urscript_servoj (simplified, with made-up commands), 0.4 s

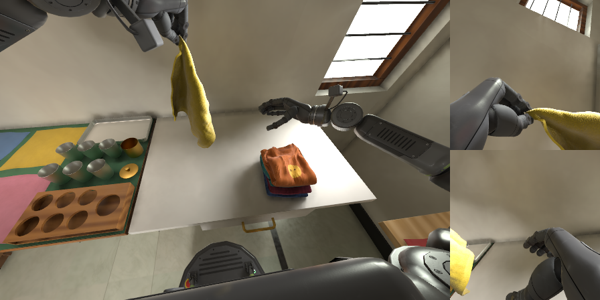R joints 54 75 -55 110 119 -24 26, 489 -217 1051, 6 88 -47, 99 -1 10, 80, tips 15 -1 124, 21 94 125, 4 94 126, -12 95 121, -28 96 107. L joints 114 36 -74 109 63 -63 23, 514 36 1281, 65 -2 -76, -50 75 -44, 0, tips 16 -45 124, 22 -56 127, 5 -40 122, -13 -46 122, -28 -49 109. Torso joints 295. Base. Head -8 48. Camera 89 -13 1381, 63 -9 -77, -14 -99 0
right: servoj([0.9367, 1.3089, -0.9648, 1.9124, 2.0799, -0.4229, 0.4530])
right: rq_move(42)
right: set_thumb([0.015, -0.001, 0.124])
right: set_index([0.021, 0.094, 0.125])
right: set_middle([0.004, 0.094, 0.126])
right: set_ring([-0.012, 0.095, 0.121])
right: set_little([-0.028, 0.096, 0.107])
left: servoj([1.9816, 0.6369, -1.2955, 1.9003, 1.1029, -1.1038, 0.4071])
left: rq_move(255)
left: set_thumb([0.016, -0.045, 0.124])
left: set_index([0.022, -0.056, 0.127])
left: set_middle([0.005, -0.040, 0.122])
left: set_ring([-0.013, -0.046, 0.122])
left: set_little([-0.028, -0.049, 0.109])
set_torso([0.295])
set_base([0.000, 0.000, 0.0000])
set_head([-0.1405, 0.8375])

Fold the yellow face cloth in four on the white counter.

right: rq_move(43)
right: set_middle([0.004, 0.095, 0.126])
right: set_ring([-0.012, 0.094, 0.121])
right: set_little([-0.027, 0.096, 0.106])
left: servoj([1.9814, 0.6374, -1.2952, 1.9004, 1.1037, -1.1029, 0.4061])
left: set_thumb([0.022, -0.086, 0.097])
left: set_index([0.018, -0.026, 0.113])
left: set_middle([0.005, -0.035, 0.118])
left: set_little([-0.028, -0.050, 0.109])
set_base([0.000, 0.000, 0.0002])
